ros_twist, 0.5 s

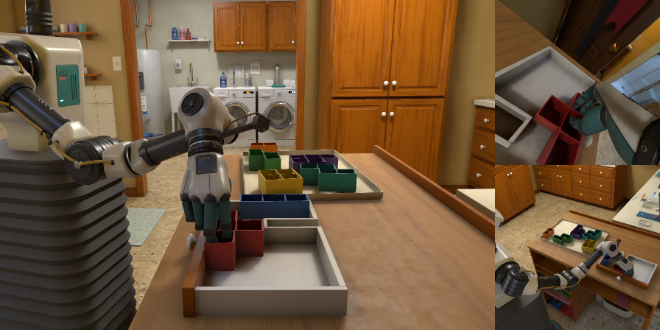R 645 -354 43, 8 -1 -100, 33 -94 3, 11, tips 14 33 124, 21 60 126, 1 58 124, -10 40 63, -21 38 55. Base. Camera 845 -906 314, -26 93 -25, 96 27 -1

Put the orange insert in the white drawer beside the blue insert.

twist: {linear: {x: 0.001, y: -0.001, z: 0.033}, angular: {x: 0.00, y: 0.00, z: 0.00}}
gripper: {position: 0.018}
thumb: {thumb_x: 0.000, thumb_y: 0.002, thumb_z: 0.000}
index: {index_x: 0.003, index_y: -0.003, index_z: -0.001}
middle: {middle_x: 0.008, middle_y: 0.001, middle_z: 0.000}
ring: {ring_x: 0.000, ring_y: 0.000, ring_z: 0.003}
little: {little_x: 0.000, little_y: 0.002, little_z: 0.005}
cmd_vel: {linear: {x: 0.000, y: 0.000}, angular: {z: 0.000}}
